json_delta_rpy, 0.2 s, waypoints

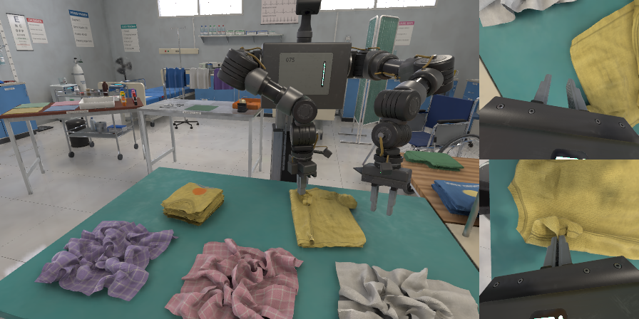R 476 -35 831, -3 7 -100, 94 34 -1, 2. L 644 159 870, 17 0 -99, -64 -76 -11, 30. Base. Camera 1311 -198 1277, -93 -6 -37, -6 100 0

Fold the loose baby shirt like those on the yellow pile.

{"right": {"position": {"x": -1.5, "y": 0.5, "z": -0.2}, "rotation": {"roll": 0.1, "pitch": 0.1, "yaw": 0.0}, "grip": 0.01}, "left": {"position": {"x": -0.3, "y": -0.2, "z": 0.0}}}
